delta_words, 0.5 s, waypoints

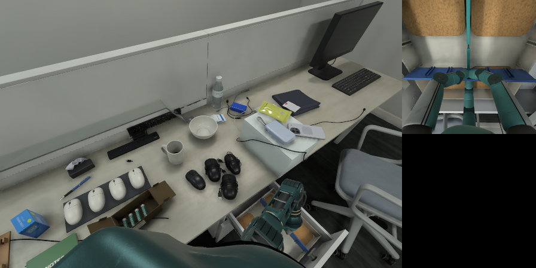R 370 861 209, 9 99 5, -7 -4 100, 1, tips 0 -8 151, 6 3 151, -10 6 153. Base. Head 41 49. Camera 1471, 0 76 65, 100 0 0

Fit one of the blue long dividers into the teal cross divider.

R down 3 open 13t500490501i510506501m495503499
